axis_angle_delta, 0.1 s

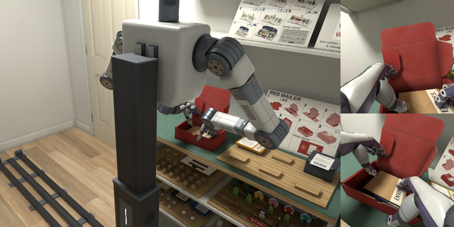R 393 39 924, 1 37 -93, 99 13 6, 84, tips 15 -3 124, 21 96 125, 4 96 125, -12 98 121, -28 97 106. L 462 155 966, 48 -40 -78, -87 -32 -37, 82, tips 15 2 124, 22 -94 126, 5 -96 125, -13 -97 122, -27 -94 107. Base. Camera -679 -656 1590, 69 60 -40, 67 -74 4

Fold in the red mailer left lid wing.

right position: -0.2 -0.2 -1.4; rotation: 0.03 1.00 -0.03 3.3; gripper: 8.4; thumb: 0.0 0.0 0.0; index: 0.0 0.0 0.0; middle: 0.0 0.0 0.0; ring: -0.6 -0.7 0.2; little: 0.0 0.1 0.0
left position: 0.4 0.1 -0.1; rotation: 0.22 0.96 -0.18 0.2; gripper: 8.6; thumb: 0.0 0.0 0.0; index: -0.1 -0.6 -0.1; middle: 0.0 -0.2 0.0; ring: -0.1 0.1 0.0; little: 0.0 0.0 0.0
